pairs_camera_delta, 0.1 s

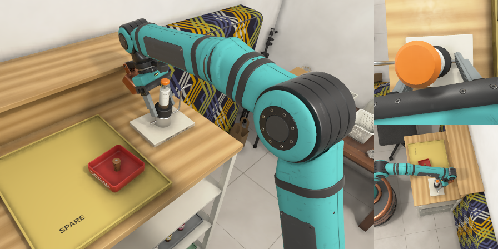R -76 -54 913, 30 88 37, -60 47 -65, 71. Camera 1438, 10 -75 -65

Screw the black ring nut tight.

position x=+0 y=+2 z=-2 rotation rx=+3.5 ry=-24.1 rz=-21.3
